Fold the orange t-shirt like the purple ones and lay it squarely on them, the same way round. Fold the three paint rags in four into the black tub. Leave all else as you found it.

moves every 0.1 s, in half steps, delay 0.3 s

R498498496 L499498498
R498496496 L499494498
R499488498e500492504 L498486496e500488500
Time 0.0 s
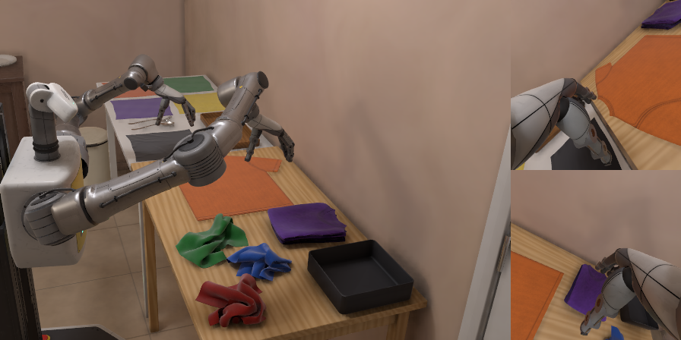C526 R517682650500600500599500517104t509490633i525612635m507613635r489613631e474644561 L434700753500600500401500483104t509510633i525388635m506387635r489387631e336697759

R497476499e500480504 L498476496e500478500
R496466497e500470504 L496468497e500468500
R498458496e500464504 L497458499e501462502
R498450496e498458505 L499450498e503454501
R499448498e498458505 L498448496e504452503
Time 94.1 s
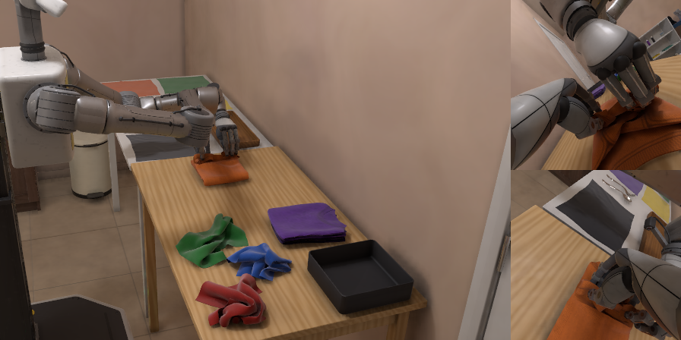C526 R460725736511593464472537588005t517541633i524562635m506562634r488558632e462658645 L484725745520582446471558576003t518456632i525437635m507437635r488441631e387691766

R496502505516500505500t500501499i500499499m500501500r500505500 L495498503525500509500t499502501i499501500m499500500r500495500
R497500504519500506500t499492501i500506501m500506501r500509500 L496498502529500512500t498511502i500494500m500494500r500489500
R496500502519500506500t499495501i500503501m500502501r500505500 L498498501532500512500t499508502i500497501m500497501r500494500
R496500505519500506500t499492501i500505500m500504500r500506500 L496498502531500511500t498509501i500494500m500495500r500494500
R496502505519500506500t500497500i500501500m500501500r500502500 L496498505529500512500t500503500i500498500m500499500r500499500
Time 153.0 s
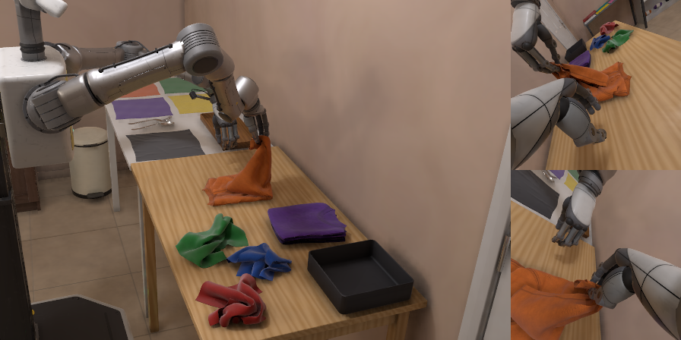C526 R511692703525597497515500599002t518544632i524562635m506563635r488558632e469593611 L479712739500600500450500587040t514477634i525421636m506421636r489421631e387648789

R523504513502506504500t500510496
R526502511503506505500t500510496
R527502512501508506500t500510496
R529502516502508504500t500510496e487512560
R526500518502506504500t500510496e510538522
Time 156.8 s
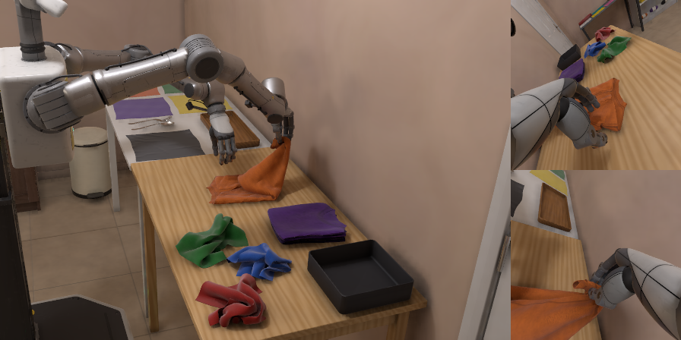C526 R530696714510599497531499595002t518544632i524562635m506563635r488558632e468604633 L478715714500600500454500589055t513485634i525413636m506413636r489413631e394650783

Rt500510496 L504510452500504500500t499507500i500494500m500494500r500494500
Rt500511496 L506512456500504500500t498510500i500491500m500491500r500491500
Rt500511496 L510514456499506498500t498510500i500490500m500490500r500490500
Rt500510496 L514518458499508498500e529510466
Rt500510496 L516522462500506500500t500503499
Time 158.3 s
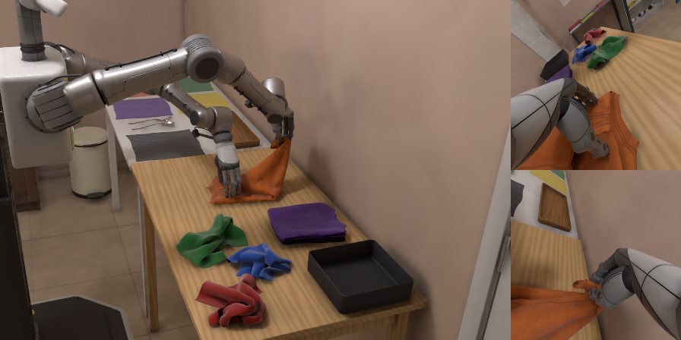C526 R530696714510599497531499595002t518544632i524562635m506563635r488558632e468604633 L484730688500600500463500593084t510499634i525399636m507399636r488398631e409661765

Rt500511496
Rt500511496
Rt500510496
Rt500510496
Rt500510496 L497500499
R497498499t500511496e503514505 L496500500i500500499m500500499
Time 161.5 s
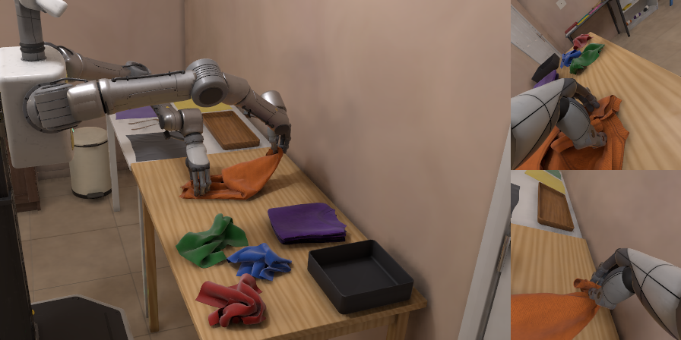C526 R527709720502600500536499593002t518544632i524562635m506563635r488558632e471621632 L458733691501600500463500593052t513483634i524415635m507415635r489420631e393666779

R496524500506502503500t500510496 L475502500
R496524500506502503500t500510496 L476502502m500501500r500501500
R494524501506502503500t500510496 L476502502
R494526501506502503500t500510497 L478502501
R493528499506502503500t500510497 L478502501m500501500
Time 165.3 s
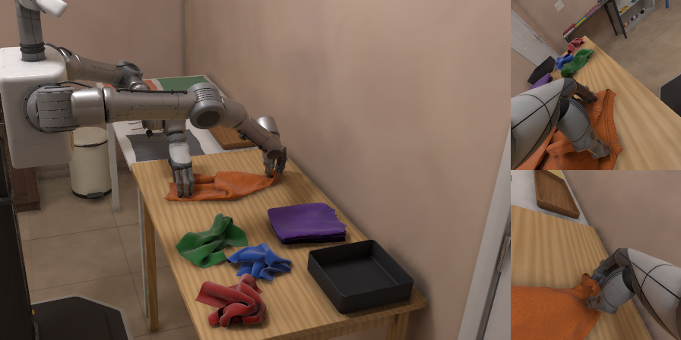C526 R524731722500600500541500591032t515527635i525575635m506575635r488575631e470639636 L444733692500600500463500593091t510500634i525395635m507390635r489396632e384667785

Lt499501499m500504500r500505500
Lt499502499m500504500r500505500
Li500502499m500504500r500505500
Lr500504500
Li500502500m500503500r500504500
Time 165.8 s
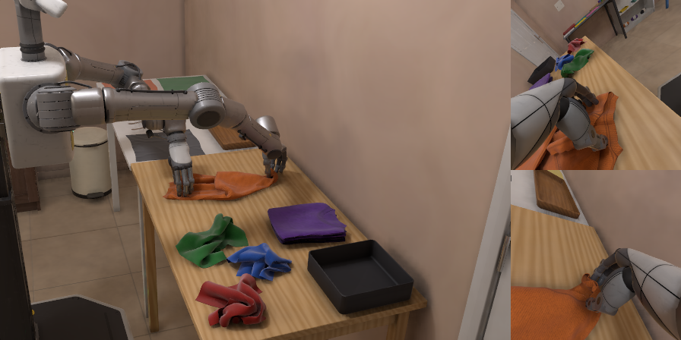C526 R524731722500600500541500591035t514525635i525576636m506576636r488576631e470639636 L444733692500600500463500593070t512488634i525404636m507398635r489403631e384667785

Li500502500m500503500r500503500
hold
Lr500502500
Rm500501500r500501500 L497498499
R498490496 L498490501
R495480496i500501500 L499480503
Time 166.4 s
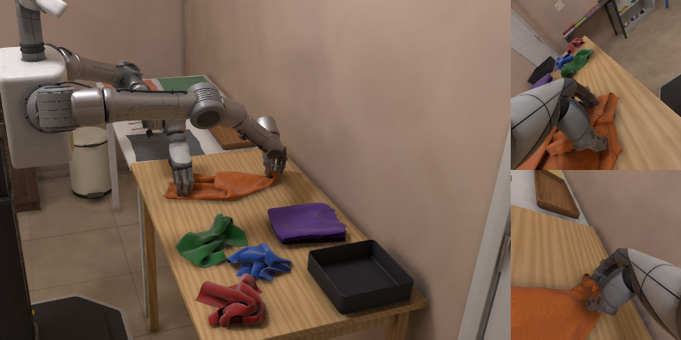C526 R524731722500600500541500591035t514525635i525576636m506576636r488576631e470639636 L444733692500600500463500593067t512489634i525407635m506403635r489409631e384667785

R494470494t500499500r500501500 L499472503t499504500i500497500m500499500r500496500
R494466494 L498466505t499503500i500498500m500501500
R493462492t500498500i500502500m500501500r500501500 L499462507t499507500i500495500m500498500r500491500
R494460489i500501500 L500460509t499503500i500498500m500500501r500495500
R494462489i500501500m500501500r500501500 L500464512t499505500i500496500m500496500r500494500
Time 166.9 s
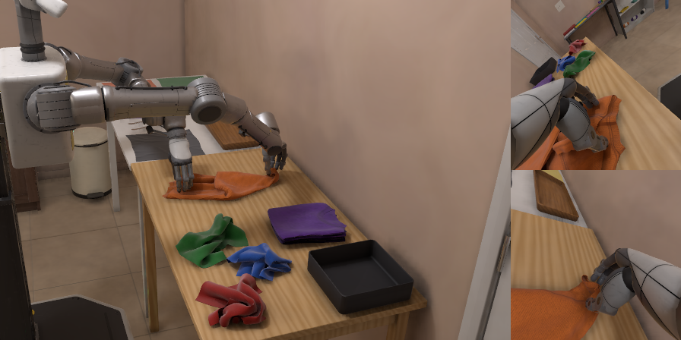C526 R523726722500600501541500591036t514525635i525577636m506577636r488578631e471635635 L444729693500600500463500593070t512491634i525406635m506403635r489408632e384665786

R493466488 L502466512i500498500m500498500r500498500
R491468484 L504470516500498500500i500498500r500498500
R491470480 L509474525500496500500t500499500i500501500m500502500r500501500
R489468472 L518476533500492500500t500498500i500502500m500501500
R487468464 L526474543500488500500t500492500i500505500m500502500r500504500
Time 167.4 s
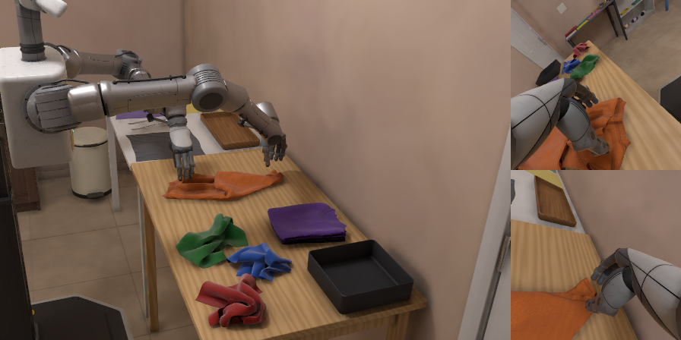C526 R522717719500600501541499591039t514523635i525578636m506578636r488579631e472624632 L445719697500600500463500593080t511497634i525401635m506400635r489400632e383657789

R488468457 L530474550500484500500t500499500i500502500m500503500r500502500
R486470453 L536476558501482502500t500498500i500503500m500505500r500504500
R486468449 L543476563501480502500i500501500m500501500r500504500
R486468444498500501500 L546474568502478499500t500493500i500504500m500501500r500505500
R485470442 L546478568502476499500t500499500i500503500m500503500r500501500
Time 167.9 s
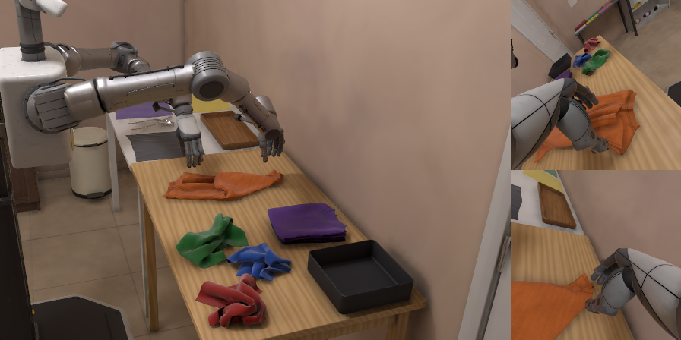C526 R520709711500600501541499591039t514523635i525578636m506578636r488579631e473613624 L451713708500600500453500588073t511493634i525405635m506404635r489403632e380651793

R485472442 L547478570502476499500t500498500i500505500m500505500r500503500
R485474442 L547478570502476499500t500497500i500504500m500505500r500504500
R486474444 L546480568500476500500t500497500i500505500m500505500r500505500e503482501
R485478447 L544482565500478500500t500497500m500504500r500504500
R488480452 L541484558502480499500t501497500i500503500m500504500r500504500
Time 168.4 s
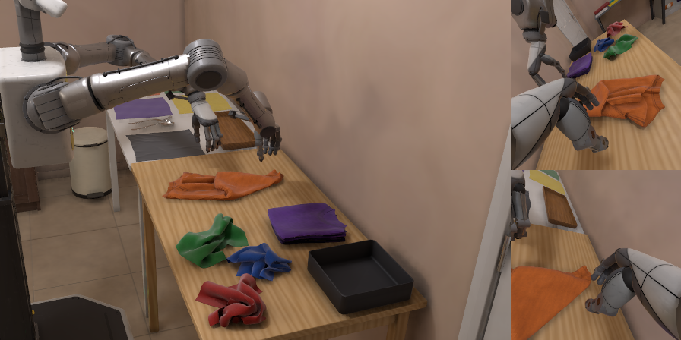C526 R516701696501600500541499591039t514523635i525578636m506578636r488579631e473602610 L464707728500600500436500576064t512490634i525410635m506409635r489409632e376645795

R489482458 L537488551502480499500
R489484463 L531488545501484497500t501496500i500502500m500503500
R491488471 L524490535501488497500t500498500m500501500
R493492479 L516494525502490499500t500493499i500505499m500503499
R495496487 L508496511t500499500i500501500m500501500
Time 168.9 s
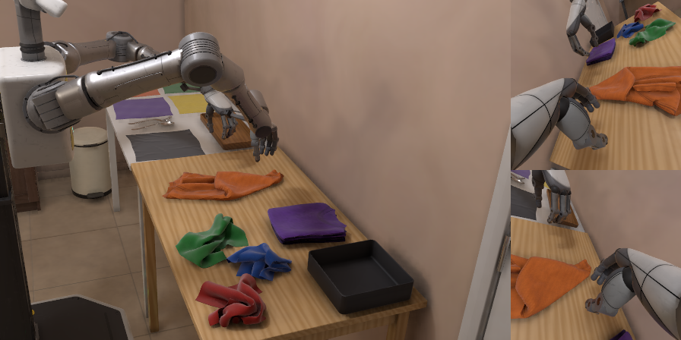C526 R513696683500600500541500591039t514523635i525578636m506578636r488579631e471595598 L476703744499600499422500562054t513485634i525415635m506415636r489415632e377641795

Li500499500
R499498498 Lm500499500
hold
hold
hold
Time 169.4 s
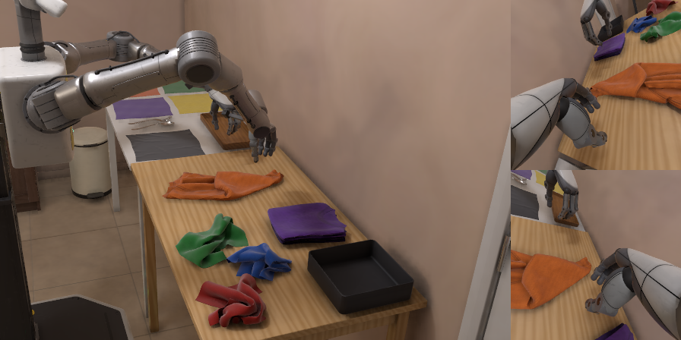C526 R512695679500600500541500591039t514523635i525578636m506578636r488579631e470593593 L479702749500600500418500558049t513482634i525417635m506417635r489415632e377641795

hold
R498498501
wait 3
R497498499
R495498507504498500500
R490500524509498500500
R488500536514498497500
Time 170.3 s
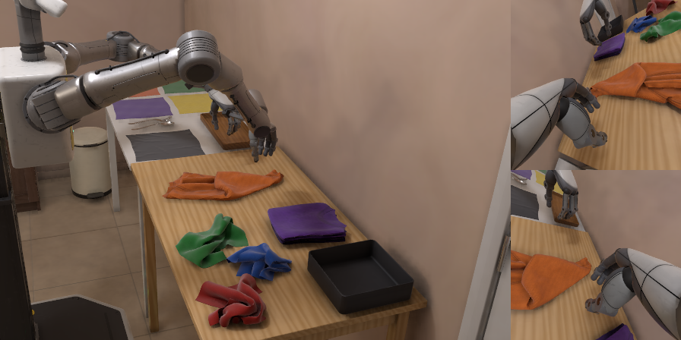C526 R512695680500600500541500591039t514523635i525578636m506578636r488579631e470593594 L479702749500600500418500558050t513482634i525416635m506416635r489415632e377641795

R484496550520498496500
R483492557524500494500
R484488559526502493500
R489482559528504494500e517576477
R497476549528508494500e516588471
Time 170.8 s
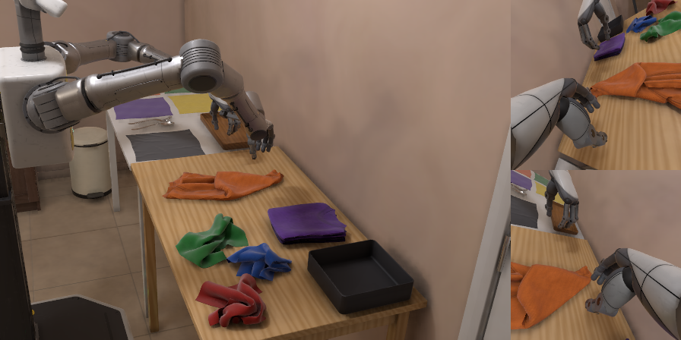C526 R509695688501599510540490591039t514523635i525578636m506578636r488579631e472599592 L479702749500600500418500558050t513482634i525416635m506416635r489415632e377641795

R505476534524514494500e512592468
R511476517521520493500e508600459
R520478496515524494500e502604458
R529482473509526495500e496604455 Le505502497
R529492452502524499500e489602456
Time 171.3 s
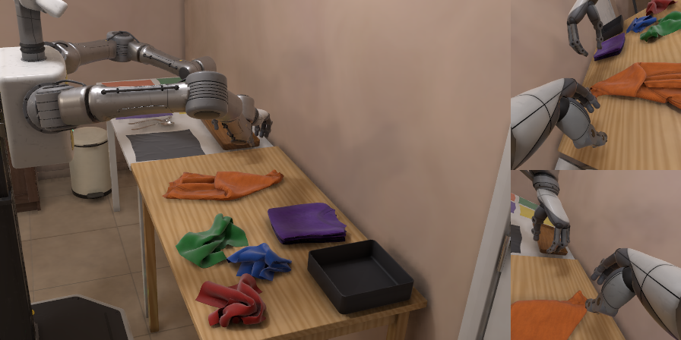C526 R508690704508594532544468584039t514523635i525578636m506578636r488579631e476617587 L479702749500600500418500558050t513482634i525416635m506416635r489415632e377641795

R526500431495524503500e482596451
R522506415487520505500e476586447
R514512404483516507500e471584452
R505518397481512511500e467574447
R496520393479506511500e466566455
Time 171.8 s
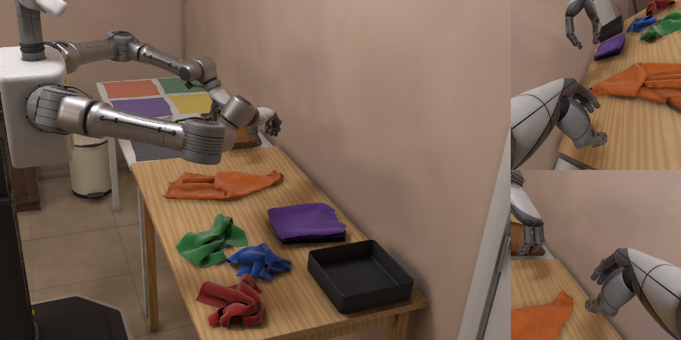C526 R516686695517593533561464571039t514523635i525578636m506578636r488579631e474641573 L479702749500600500418500558050t513482634i525416635m506416635r489415632e377641795

R488518395477500512500e464556456
R483516398479498511500e465550460
R479514407481496511500e467542465
R477512417482494510500e472530470
R478508430484492509500e478520476
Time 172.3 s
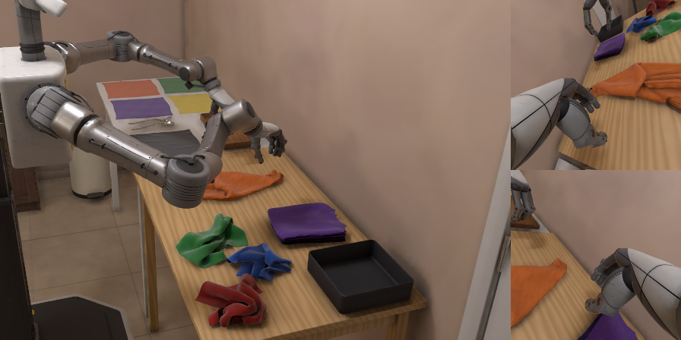C526 R517691667510598516569482570039t514523635i525578636m506578636r488579631e464660559 L479702749500600500418500558050t513482634i525416635m506416635r489415632e377641795

R482504446489492508500e481518483
R486502462492494507500e488512491
R490502478495498503500e496504497
Re501502502
hold
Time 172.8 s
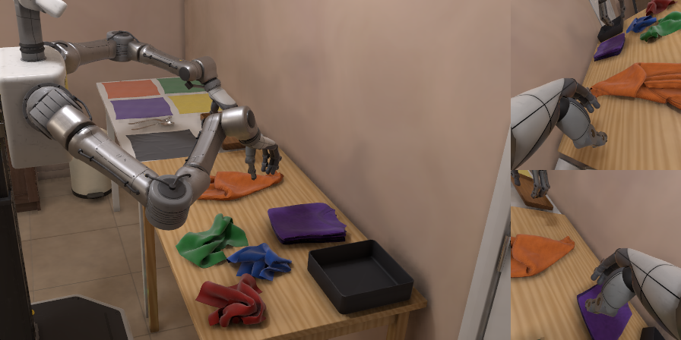C526 R512694646501600503566497575039t514523635i525578636m506578636r488579631e456668549 L479702749500600500418500558050t513482634i525416635m506416635r489415632e377641795

hold
R497498499
R496498502500498500500
R490500515498494501500
R484504529498490501500
R478508544498488501500
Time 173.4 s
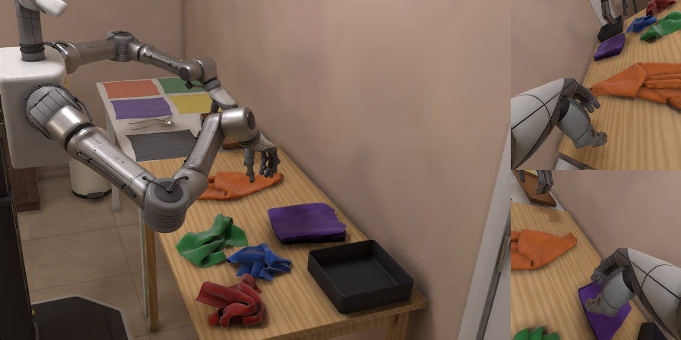C526 R511695643500600500565500576039t514523635i525578636m506578636r488579631e455669548 L479702749500600500418500558050t513482634i525416635m506416635r489415632e377641795

R475508555498484501500t500501500i500499500r501499500
R471510564498480501500
R468512567498478501500m500499500r500499500
R466516571498478501500
R466516575498478501500
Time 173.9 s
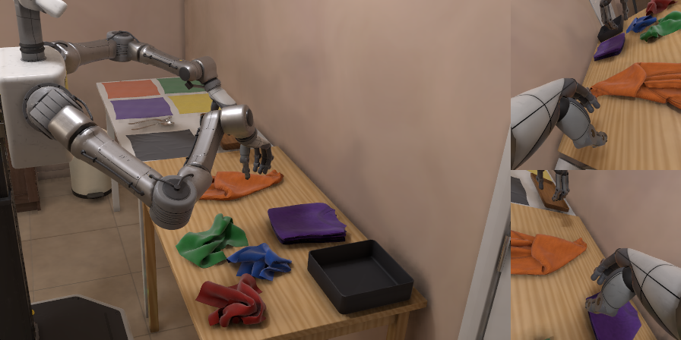C526 R506697654499600498555502583038t514524635i525578636m506578636r489579631e458670554 L479702749500600500418500558050t513482634i525416635m506416635r489415632e377641795

R465516578498476501500
R464518576498476501500i500499500r500499500
R465518574498478501500
R468518570498478501500
R469518565498480501500
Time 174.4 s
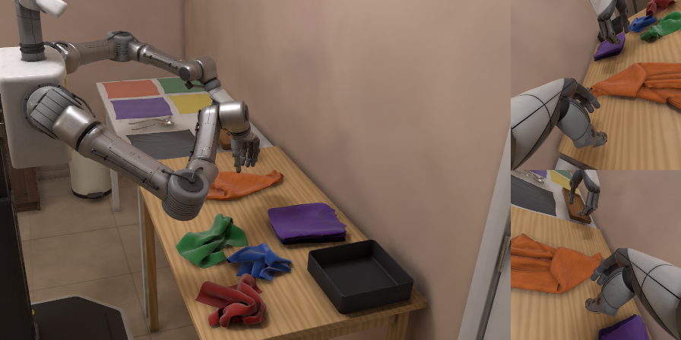C526 R497702674498600495536505593037t514524635i525577636m506577636r488578631e464673570 L479702749500600500418500558050t513482634i525416635m506416635r489415632e377641795

R473518560498482501500
R475518555498484501500
R479518553497484499500
R478520551497482499500
R478518551497482499500
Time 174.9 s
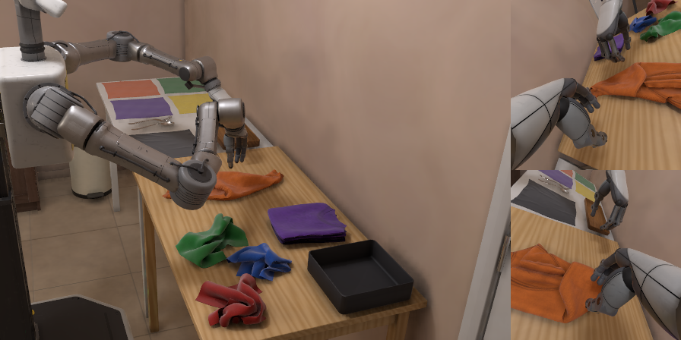C526 R489707693498600492517508598037t514524635i525577636m506577636r489577631e467675587 L479702749500600500418500558050t513482634i525416635m506416635r489415632e377641795

R478520551497484499500
R478520548497486499500
R482522542497488499500
R485522535497488499500
R488522525497492499500
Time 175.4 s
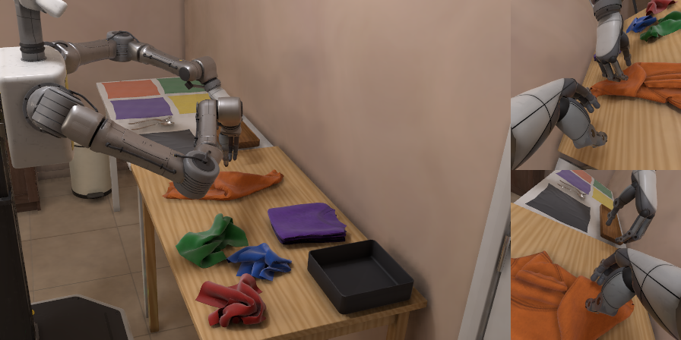C526 R483713707500599488502512599037t514524635i525577636m506577636r489577631e467676602 L479702749500600500418500558050t513482634i525416635m506416635r489415632e377641795

R492520514500496500500
R495520507
R496524502
R497526499500500500500
R499526498
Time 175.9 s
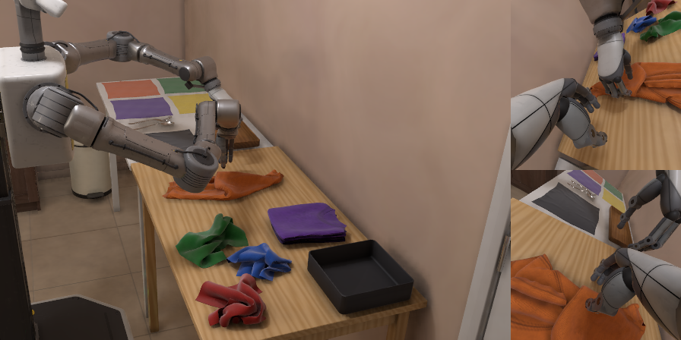C526 R480720715501599486494514599037t514524635i525577636m506577636r489577631e466676612 L479702749500600500418500558050t513482634i525416635m506416635r489415632e377641795

R500524500
R498522501
R497516499
R498510496
hold
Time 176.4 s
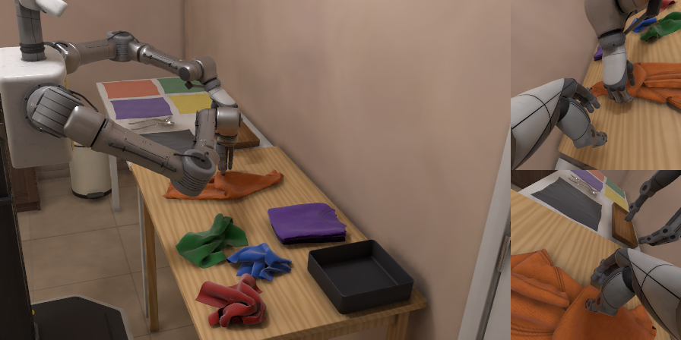C526 R480727716501599486494514599037t514524635i525577636m506577636r489577631e464680613 L479702749500600500418500558050t513482634i525416635m506416635r489415632e377641795

hold
Rt500501500i500499500m500499500
hold
Rt500503500i500498500m500498500r500498500
Rt500504499m500498499r500495500
R500498496t501509498i500495499m500497499r500493500
R499498494t500503500i500497500m500497500r500498500
R499498494i500499500m501500500r500497500
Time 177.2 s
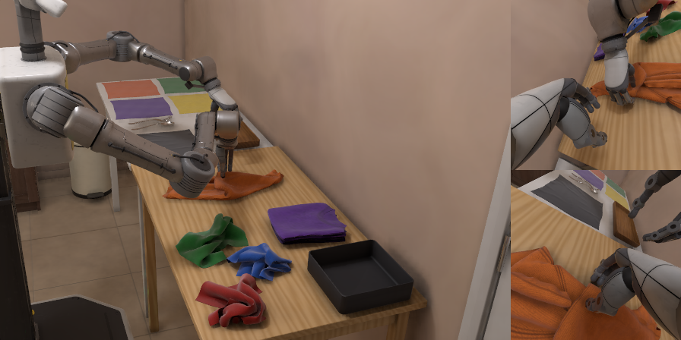C526 R480729716501599486494514599034t514525635i525575636m506576636r489577631e463681613 L479702749500600500418500558050t513482634i525416635m506416635r489415632e377641795

R499498494t500506499i500496500m500498500r500497500
R499498494t501514496i499492498m500496499r500496500
R499498494t501516495i499491497m500494498r500497500
R499496494t500511497i499493498m500495499r500497500
R501496493t499505499
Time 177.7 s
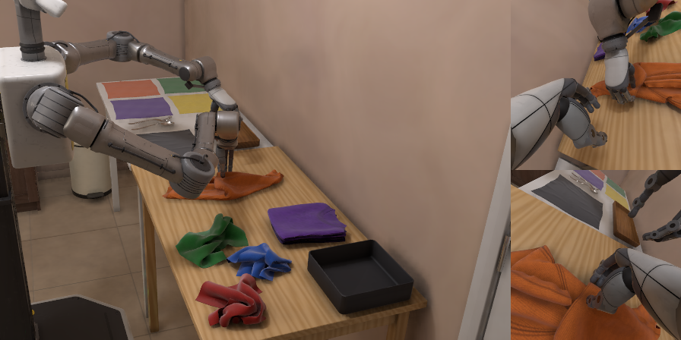C526 R480729715501599486494514599024t515532634i525571635m507573635r489570631e464681612 L479702749500600500418500558050t513482634i525416635m506416635r489415632e377641795

Rt499503499i500497500m500498500r500498500
R500498496t499504499i500496500m500498500r500498500
R500498496t499505499i500496499m500497500r500498500
Rt499506499i500495499r500498500
Rt500506498m500497499r500497500
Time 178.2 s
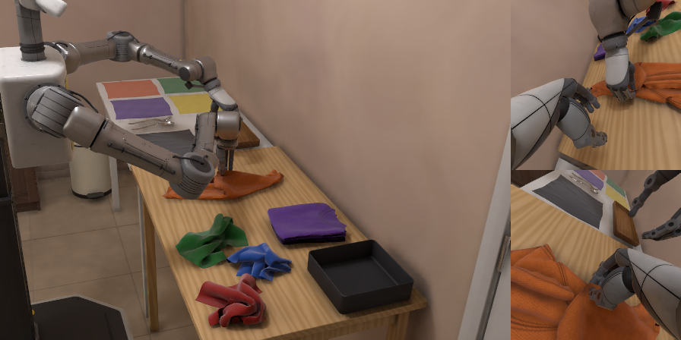C526 R481729714501599486494514599003t518545631i524563633m506567634r489565631e464681611 L479702749500600500418500558050t513482634i525416635m506416635r489415632e377641795

R498498496t500507497i499494498m500497499
Rt500507497m500496499r500497500
Rt500507498
Rt500507498
Rt500508497i500493498
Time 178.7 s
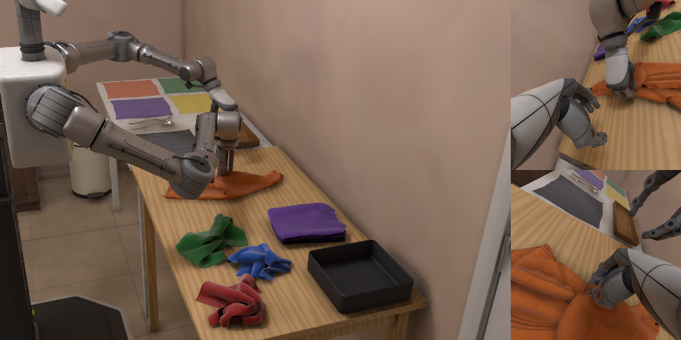C526 R481729713501599486494514599002t518546631i524562634m507564634r489562632e464681611 L479702749500600500418500558050t513482634i525416635m506416635r489415632e377641795

Rt500508497
Rt500508497
Rt500508497
Rt500509497r500499500
Rt500509497
R501494497t500509497m500497499
R502490495t500509497i498492497
R503482494t500509497
R505476493t500509497m499496499
R507472492t500509497
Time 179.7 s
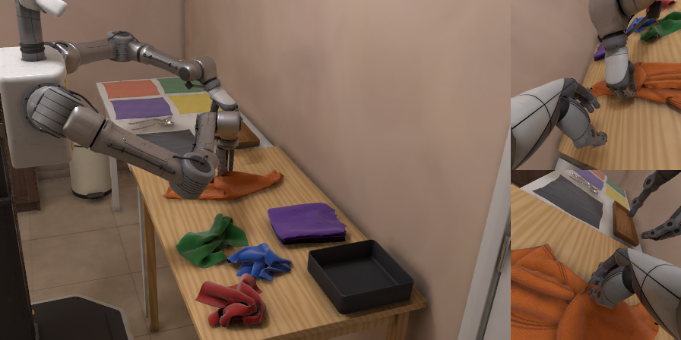C526 R481729713501599486494514599001t518546632i525562635m507563634r489559632e464681611 L479702749500600500418500558050t513482634i525416635m506416635r489415632e377641795

R509470491t500509497r500499500
R509468491t500509496i499491497
R507468492t500509496
R505474493t500509496
R503480494t500510496
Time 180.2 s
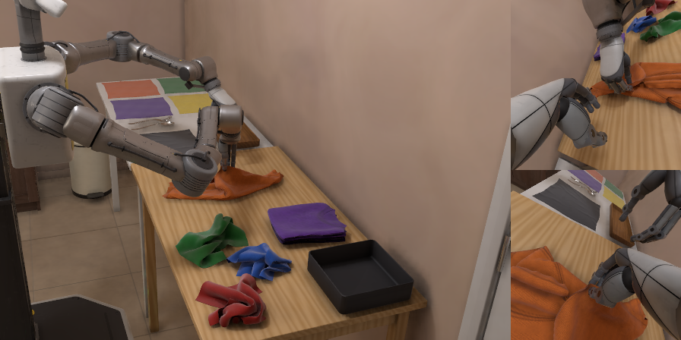C526 R483722712501599486494514599001t518546632i524562635m506563635r489559632e466678609 L479702749500600500418500558050t513482634i525416635m506416635r489415632e377641795

R503488496t500510496
Rt500510496
Rt500510496
Rt500510496
R498498496t500510496 Lt500500499r500501500
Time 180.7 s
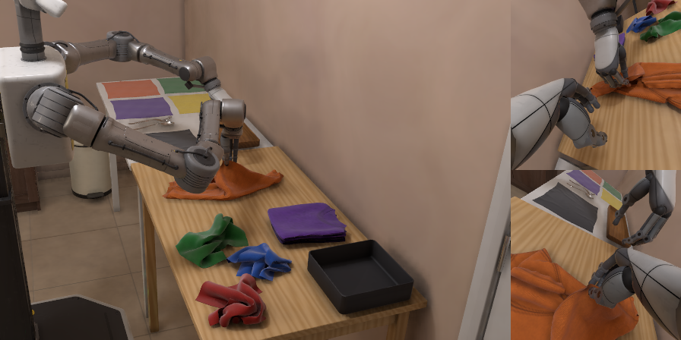C526 R485717711501599486494514599001t518545632i524562635m506563635r489558632e467675608 L479702749500600500418500558050t513482634i525416635m506416635r489415632e377641795

R503492494t500510496 L503500496
R509486488t500510496 L507502496t500499500i500501500
R515480482502500499500t500510496 L513502495
R520478478504500500500t500510496 L518504495500498500500m500501500r500501500
R522474474t500510496 L521506493t500497500i500501500
R526472472503500501500t500510496 L523506492t500499500
R530472472504500500500t500510496 L526506493502498499500t500498500i500501500r500501500
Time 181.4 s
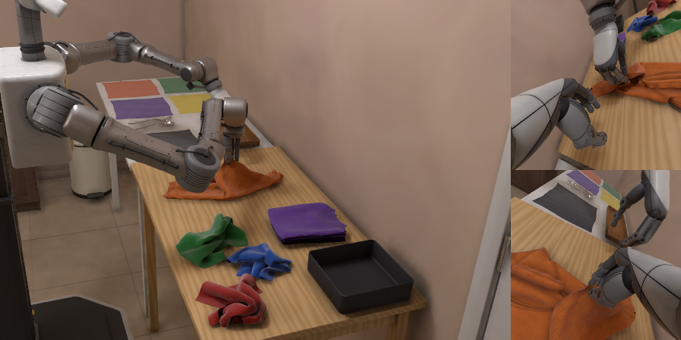C526 R487715709501599486494514599001t518545632i524562635m506563635r489558632e468674607 L481703749500600500418500558049t513482634i525417635m506416635r489416632e379642794

R530474472504500500500t500510496 L528508494r500502500
R531476469504500500500t500510497 L529508491500498500500t500498500i500501500
R531478469505500502500t500510497 L532508492500496500500t500493499i500504500m500502500
R531484469505500502500t500510496 L534508491t500499500i500501500
R530488472504500500500t500510496i499491497m500496498r500499500 L535508493501498497500t500497500i500502500r500501500
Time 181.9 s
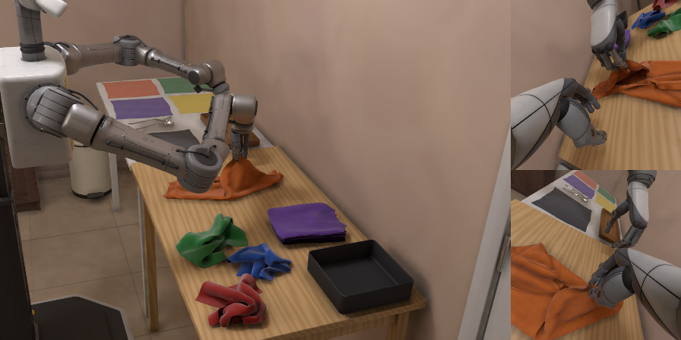C526 R494708702501600490494510599000t518546632i524562635m506562635r489558632e470670601 L488705747500600500417500556045t514479634i525418635m506417635r489418632e385644791

R531494474504500500500t500510496 L533510493501498497500t500503500i500499500m500501500
R531500474507500501500t500510496 L533510493t500501500i500501500r500502500
R533502473509500500500t500510496m500496499 L535510493502496499500m500502500
R537506471509500500500t500510496 L534510491m500501500
R538508470509500500500t500510496 L532510492500498500500t500499500m500499500e533504468
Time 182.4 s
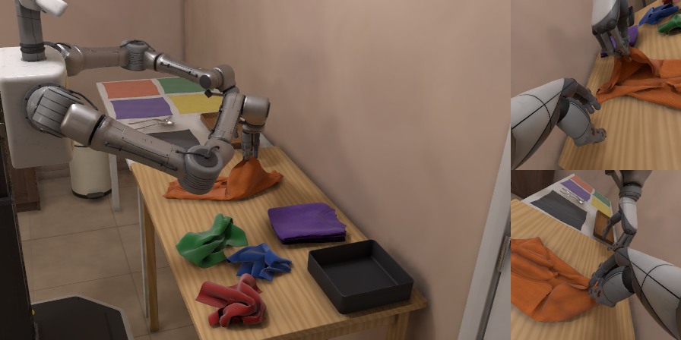C526 R503705695500600495494505600000t518546632i525562635m506562634r489558632e471668595 L497708746500600500416500555040t514476634i525421635m506419635r489419632e393647785

R538510470509500500500t500510496 L530508493499498498500t500494499i500503500m500501500r500501500
R537512471512500500500t500510496 L528506494t500499500i500501500
R538512473512500500500t500510496 L527508495502498499500t500496500i500502500r500501500
R536510474511500499500t500510496 L527506495502496499500t500502500i500500501
R532510476509502500500t500510496 L522506495t500499500i500501500r500501500
